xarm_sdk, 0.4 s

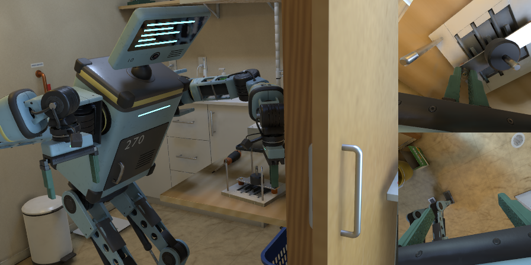R 295 -467 172, 0 0 -100, -19 -98 0, 110. L 600 24 49, 0 0 -100, -55 83 1, 14. Base. Camera 1112 -1091 542, -55 79 -26, 83 55 -7
right.set_servo_cartesian([294.8, -467.3, 171.5, -179.9, -0.2, -10.8])
right.set_gripper_position(850)
left.set_servo_cartesian([599.8, 23.6, 49.0, 179.7, 0.0, -146.4])
left.set_gripper_position(106)
base.move(0.0, 0.0, 0.0)

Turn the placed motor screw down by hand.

right.set_servo_cartesian([294.8, -467.3, 171.6, -179.9, -0.2, -10.8])
left.set_servo_cartesian([600.1, 23.9, 49.1, 179.7, 0.0, -128.8])
left.set_gripper_position(0)
base.move(0.0, 0.2, 0.0)
